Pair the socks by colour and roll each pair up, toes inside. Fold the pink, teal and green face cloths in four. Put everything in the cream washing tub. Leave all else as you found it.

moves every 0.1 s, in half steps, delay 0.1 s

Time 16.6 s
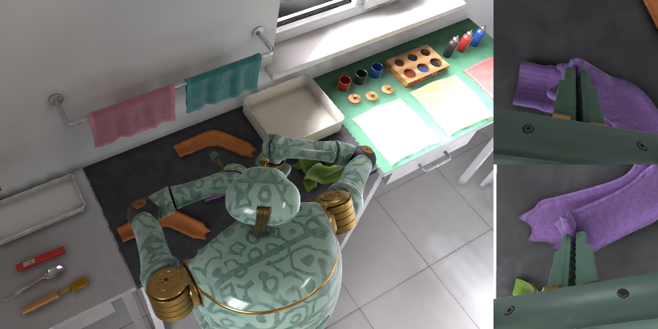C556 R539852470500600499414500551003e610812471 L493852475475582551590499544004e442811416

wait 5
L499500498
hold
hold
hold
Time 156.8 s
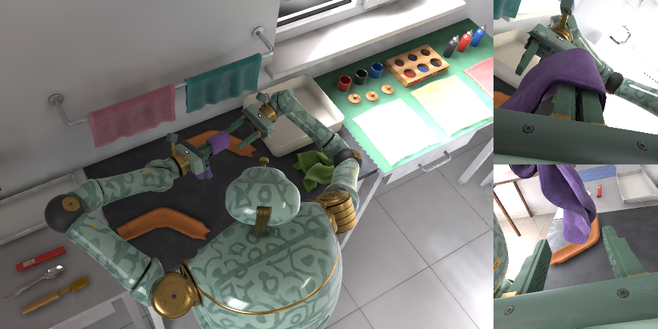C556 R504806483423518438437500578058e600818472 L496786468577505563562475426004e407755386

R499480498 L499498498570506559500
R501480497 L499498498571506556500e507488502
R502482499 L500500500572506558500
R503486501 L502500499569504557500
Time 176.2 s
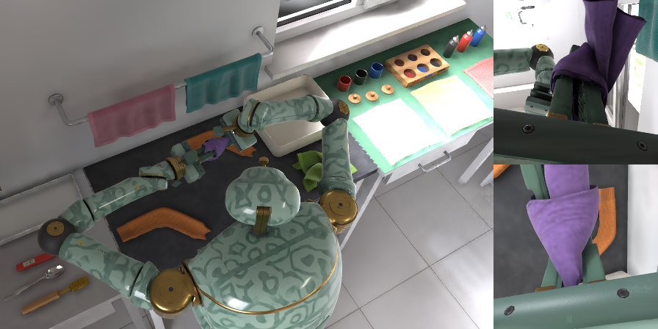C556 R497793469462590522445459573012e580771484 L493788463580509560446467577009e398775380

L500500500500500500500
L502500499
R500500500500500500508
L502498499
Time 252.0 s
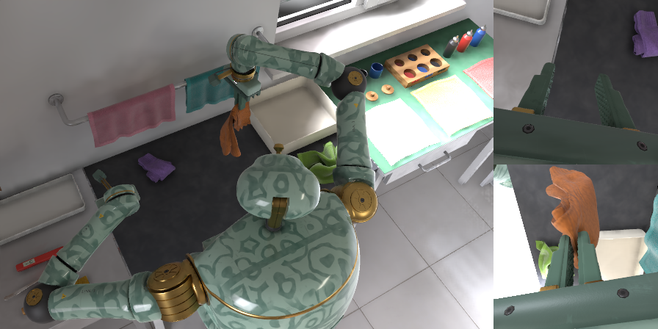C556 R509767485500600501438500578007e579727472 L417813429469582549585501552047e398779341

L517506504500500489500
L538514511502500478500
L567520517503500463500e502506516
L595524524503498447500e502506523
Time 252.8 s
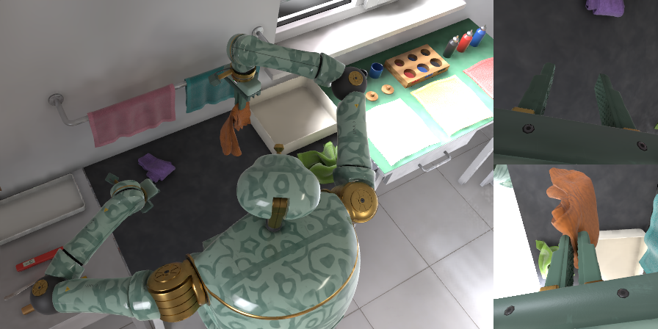C556 R509767485500600501438500578007e579727472 L444819436513586550572457555047e400782348

L658456534488482395500e512516543
L645436537483478393500e515516544
L625422542478474393500e516516543
L604416548473472397500e519514544
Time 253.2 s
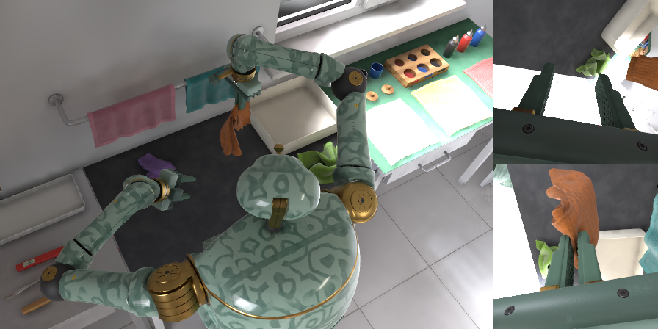C556 R509767485500600501438500578007e579727472 L476812443561562549520428566047e402785357

L580416553471472402500e519514544
L556424556469472409500e520512542
L533436558469472418500e519512538
L517448556468474429500e517510532
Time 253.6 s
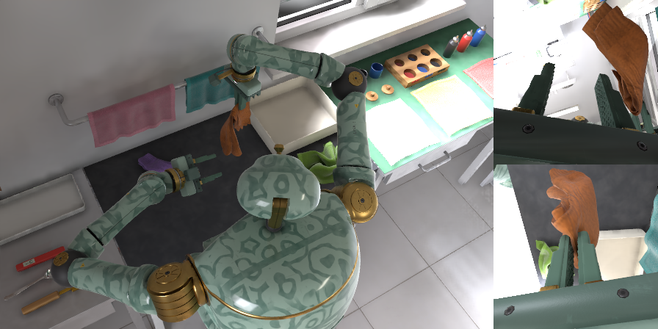C556 R509767485500600501438500578007e579727472 L494795454581521555460450577047e406788366

L508464548473476440500e515508528
L501474542478480453500e513506523
L497484531485486465500
L496490519490490478500
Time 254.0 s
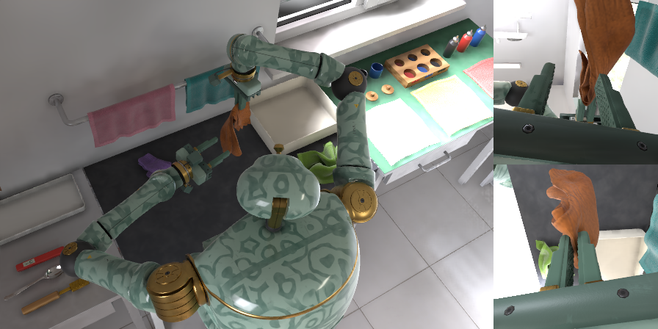C556 R509767485500600501438500578007e579727472 L496787464574499567434490574047e409789372

hold
L498498501499498498500
hold
L502500499
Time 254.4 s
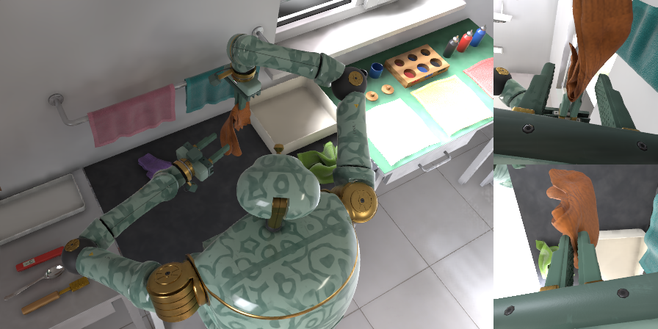C556 R509767485500600501438500578007e579727472 L496786467571495570430500571047e410789374

hold
R497498499
R493496498498498501500
R482490498498496501500
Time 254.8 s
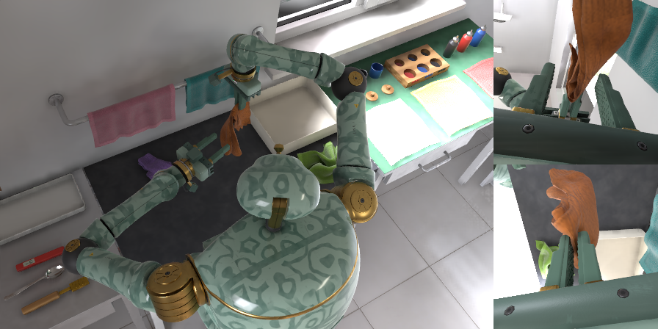C556 R509767485500600501438500578007e579727472 L496786467571495570430500571047e410789374

R474486499500494500500
R465484498500492500500
R458482497500490500500
R457482493500490500500
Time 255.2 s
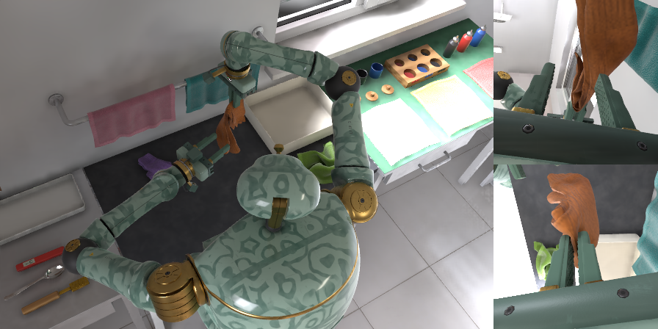C556 R504764485500600500434500575007e573726471 L496786467571495570430500571047e410789374

R457484489500492500500
R464490484
R469494480500498500500
R472498477501498502500
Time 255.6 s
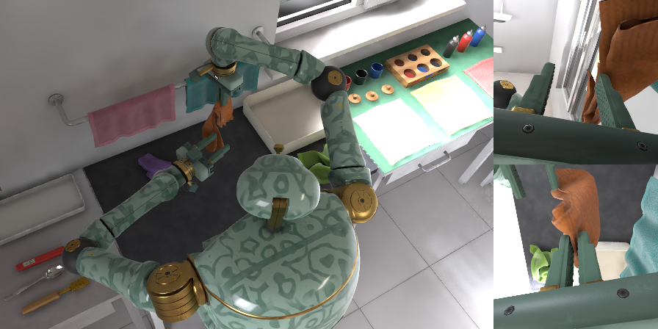C556 R495761483501600499430501572007e564724469 L496786467571495570430500571047e410789374

R476500477
R482500481
R489500487
R493500492
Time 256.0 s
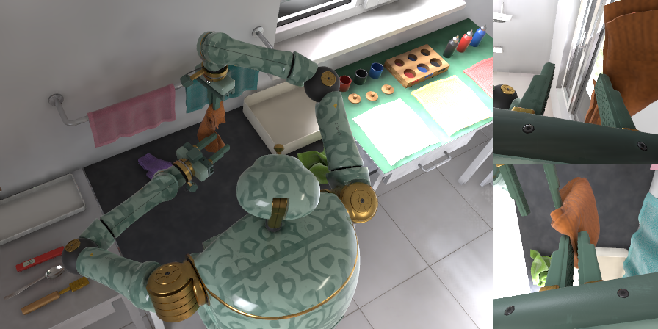C556 R490761479500600500430500571007e560723468 L496786467571495570430500571047e410789374

hold
hold
R502498499
hold
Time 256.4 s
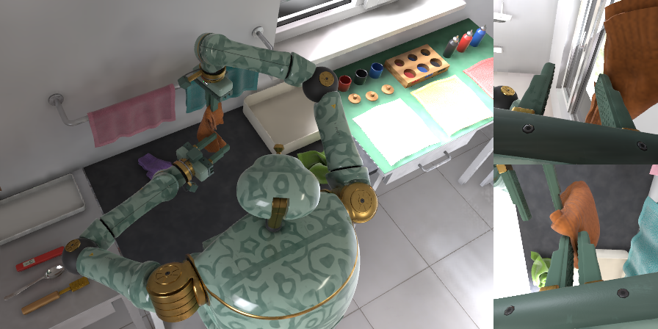C556 R489762478500600500430500571007e559723468 L496786467571495570430500571047e410789374

hold
hold
hold
hold
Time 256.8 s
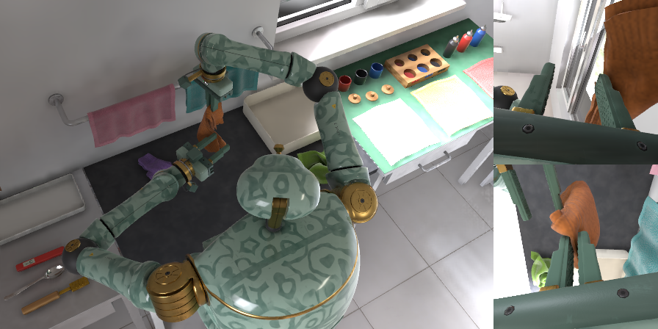C556 R489761478500600500430500571007e559723468 L496786467571495570430500571047e410789374

hold
hold
hold
hold
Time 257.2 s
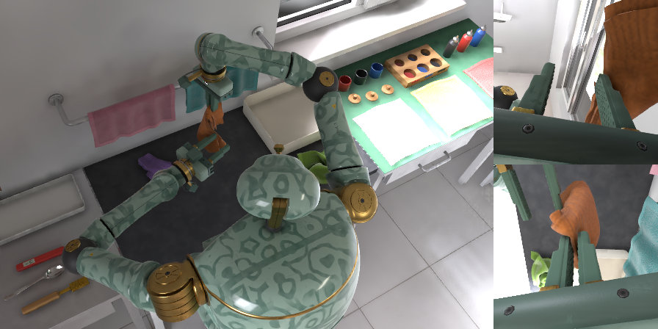C556 R489761478500600500430500571007e559723468 L496786467571495570430500571047e410789374

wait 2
R496498500
R491496499
R485494495
R482494492
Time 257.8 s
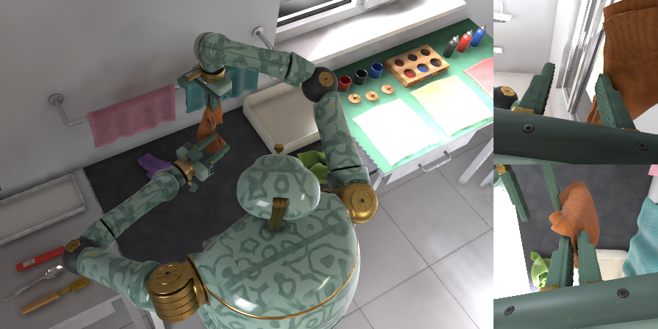C556 R488761478500600500430500571007e558723467 L496786467571495570430500571047e410789374

R484494487
R489496483
R497496482
R505498481
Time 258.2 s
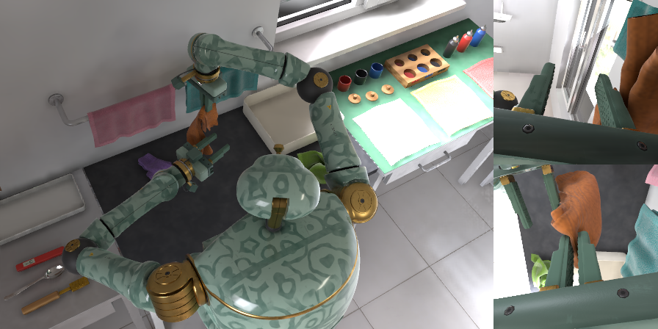C556 R485760476500600500430500571007e555722466 L496786467571495570430500571047e410789374

R512498480
R516498481
R518498480499500498500
R518498480
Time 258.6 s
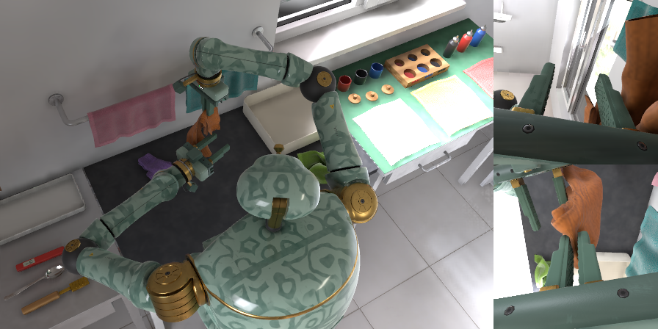C556 R486760472500600500430500571007e558721466 L496786467571495570430500571046e410789374

R519498482
R519500482500500500500
R516498485
R511498489
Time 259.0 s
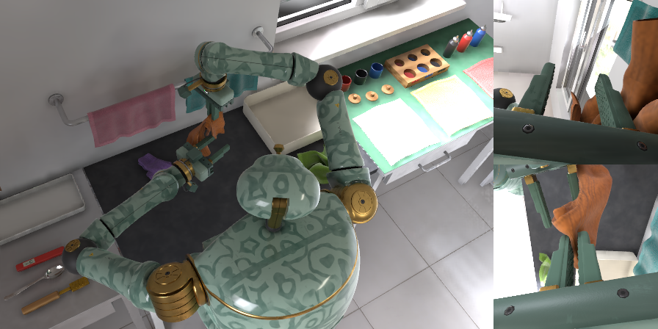C556 R490760468500600500430500571007e561720467 L496786467571495570430500571046e410789374

hold
hold
hold
hold
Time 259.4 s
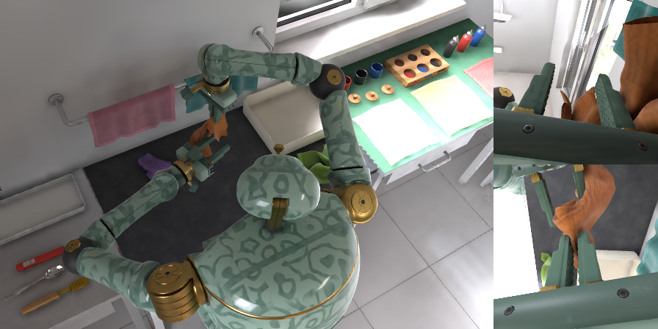C556 R491760467500600500430500571007e563720467 L496786467571495570430500571046e410789374

hold
hold
hold
hold
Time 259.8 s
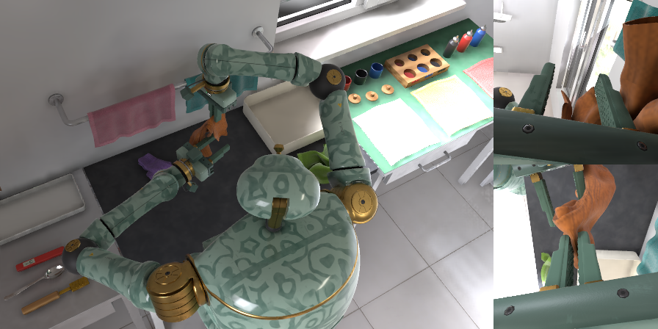C556 R491760467500600500430500571007e563720467 L496786467571495570430500571046e410789374

hold
hold
hold
hold
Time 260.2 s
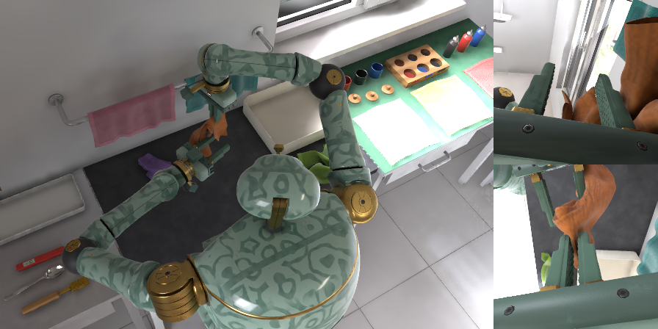C556 R491760467500600500430501571007e563720467 L496786467571495570430500571046e410789374

R501500497 L500498500500500500505
R502500495 L500498500500500500511
R504500494
R506500493 L501500497500500500506
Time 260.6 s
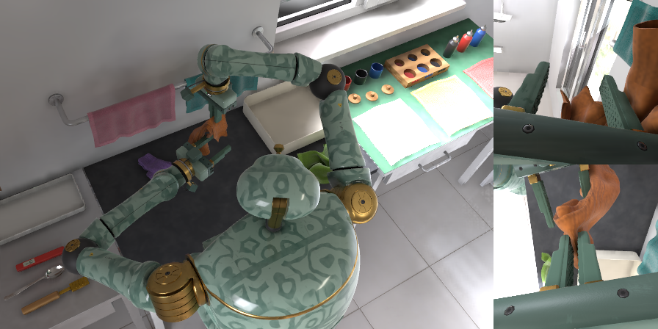C556 R492760466500600500430501571007e563720467 L496786467571495570430500571057e410789374

R506500493
R506500493 L499500498500500500503
L500498500
R503500497
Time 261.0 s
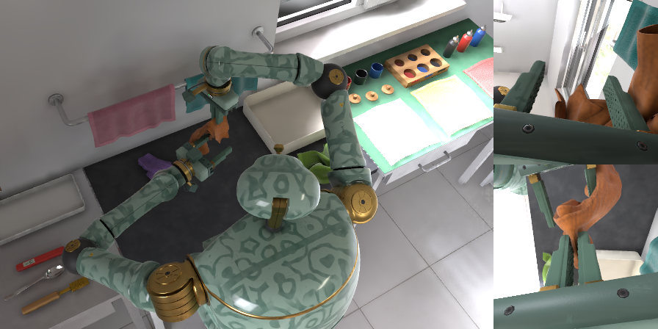C556 R493761465500600500430500571007e564720467 L496786467571495570430500571066e410789374

hold
hold
hold
hold
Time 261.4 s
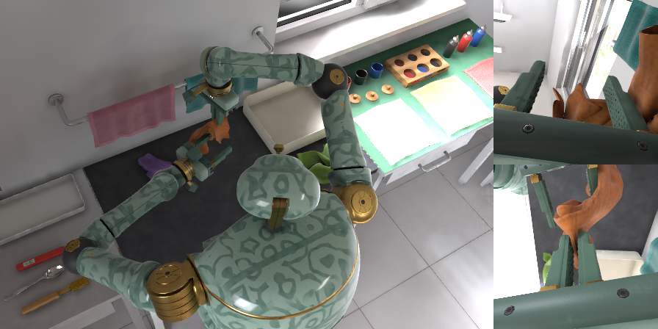C556 R493761465500600500430501571007e564720467 L496786467571495570430500571066e410789374

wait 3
R501504497501500502500
R500508500
R501512502
R500514500
R498516501
